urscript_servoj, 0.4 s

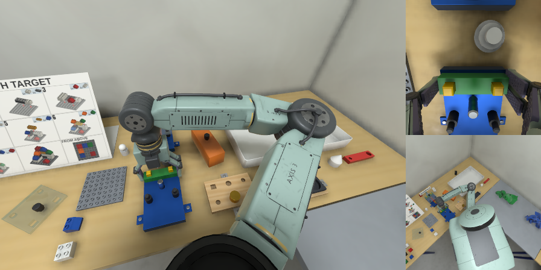R joints 25 100 -75 133 107 -94 -99, 471 229 30, 1 0 -100, 49 -87 1, 103. Torso joints 552. Base. Camera 235 22 485, 69 19 -70, 27 -96 0
servoj([0.4388, 1.7530, -1.3151, 2.3226, 1.8746, -1.6354, -1.7340])
rq_move(36)
set_torso([0.552])
set_base([0.000, 0.000, 0.0000])

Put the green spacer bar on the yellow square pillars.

servoj([0.4383, 1.7529, -1.3171, 2.3236, 1.8721, -1.6345, -1.7330])
rq_move(12)
set_base([0.000, 0.000, -0.0001])
